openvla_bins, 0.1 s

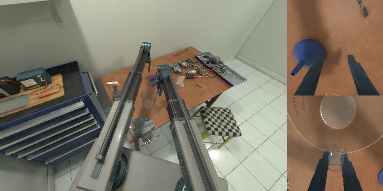R 124 -17 905, 0 62 79, -47 -69 55, 22. L 22 -240 1085, 0 62 78, -96 -22 17, 50. Camera 1578, 0 -63 -78

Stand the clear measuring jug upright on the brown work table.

141 122 133 128 128 128 0 129 128 128 128 128 128 159
